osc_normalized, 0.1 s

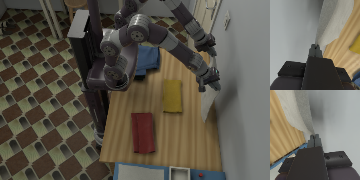R 563 -235 1209, 65 0 -76, 76 0 65, 6. L 565 -13 1208, 65 0 -76, -76 0 -65, 4. Base. Camera 241 -924 2140, -6 56 -83, 99 10 -1

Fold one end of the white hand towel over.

[0.002, -0.006, -0.001, 0.000, 0.000, 0.000, 0.84, 0.001, -0.007, -0.001, 0.000, 0.000, 0.000, 1.00, 0.001, -0.108, -0.004]
